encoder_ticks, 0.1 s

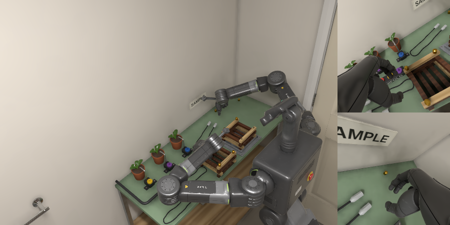R joints 108 37 -120 84 68 -78 103, 587 -301 92, -1 0 -100, 62 -79 -1, 26, tips 15 26 125, 24 67 126, 7 67 126, -10 40 66, -21 39 59. L joints 93 44 -82 136 60 -86 92, 377 81 163, -1 -17 -98, -100 5 0, 40, tips 15 -19 125, 24 -74 125, 7 -74 125, -10 -41 66, -21 -39 59. Torso joints 312. Base. Camera -375 939 1391, 59 -51 -63, -71 -70 -10
3276,2467,679,3008,2824,1164,3224,26,15,26,125,24,67,126,7,67,126,-10,40,66,-21,39,59,3107,2549,1116,3596,2736,1067,3100,40,15,-19,125,24,-74,125,7,-74,125,-10,-41,66,-21,-39,59,312,0,0,2048

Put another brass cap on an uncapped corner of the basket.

3237,2453,670,2878,2826,1258,3116,27,15,26,124,24,67,126,7,67,126,-10,40,65,-21,40,59,3108,2549,1116,3596,2737,1067,3099,40,15,-19,125,24,-74,125,7,-74,125,-10,-41,66,-21,-40,59,311,0,0,2048
